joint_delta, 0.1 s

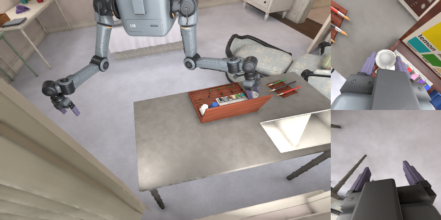R joints 22 13 7 77 41 -105 -51, 520 -439 67, 0 0 -100, 0 -100 0, 94. L joints -3 2 66 108 8 -87 -18, 194 683 77, 10 36 -93, 84 -54 -12, 56. Torso joints 447. Base. Camera 992 375 789, -62 -22 -75, -23 97 -9

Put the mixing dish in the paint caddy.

R499500500501500500500500 L416460400578565500611490 B500500500
